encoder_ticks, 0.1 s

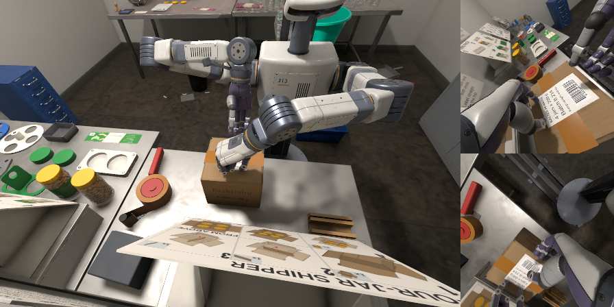R joints 133 55 -93 134 -73 94 75, 410 -204 189, 86 1 -50, -50 -7 -86, 35, tips 15 22 124, 21 72 125, 4 71 125, -13 72 121, -27 72 110. L joints 110 -3 -91 58 125 -66 -29, 544 -183 164, 0 0 -100, -4 100 0, 21, tips 14 -22 124, 15 -73 125, 7 -43 74, -10 -40 66, -21 -39 59. Torso joints 445. Base. Camera 883 -111 635, -63 -14 -76, -16 99 -5
3562,2679,992,3571,1222,3117,2903,35,15,22,124,21,72,125,4,71,125,-13,72,121,-27,72,110,3303,2018,1011,2703,3476,1298,1721,21,14,-22,124,15,-73,125,7,-43,74,-10,-40,66,-21,-39,59,445,0,0,2048

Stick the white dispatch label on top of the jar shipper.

3591,2732,998,3557,1246,3151,2843,56,15,8,124,21,85,125,4,86,125,-13,85,121,-27,87,109,3319,2042,1012,2772,3469,1318,1766,22,15,-21,125,14,-74,125,7,-43,74,-10,-40,66,-21,-39,59,445,0,0,2048
